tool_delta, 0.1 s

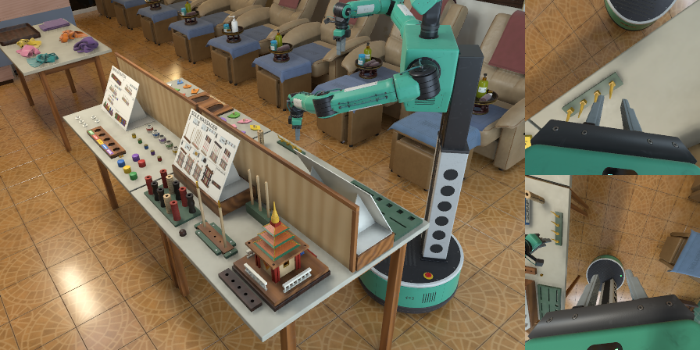R 355 885 2388, -1 100 -1, 50 1 87, 48. L 104 1233 2122, 1 100 -1, -13 -1 -99, 32. Base. Camera 2166, -4 57 82, 100 7 0

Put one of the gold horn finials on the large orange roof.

R500500500 L497498518500499501500 B500500500
